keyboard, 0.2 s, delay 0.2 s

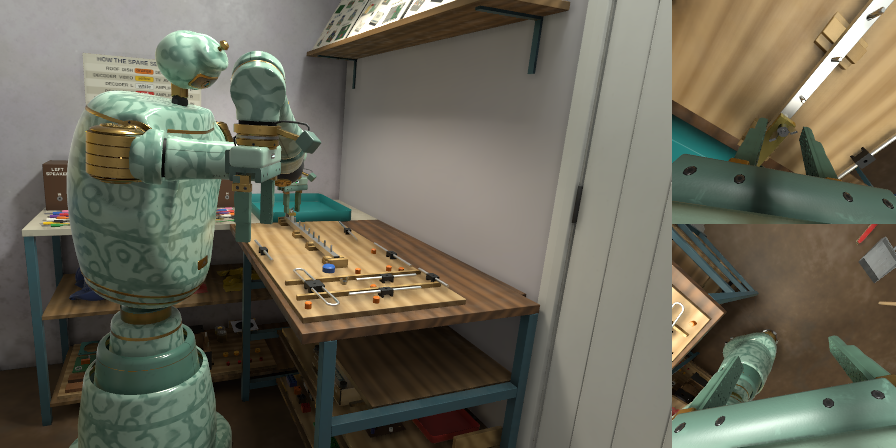R -114 169 691, 0 100 0, -13 0 -99, 110. L -147 350 1706, -1 100 0, -69 0 -73, 42. Base. Camera 440, 1 23 97, 100 -6 0

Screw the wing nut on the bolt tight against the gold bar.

L> k1 q26
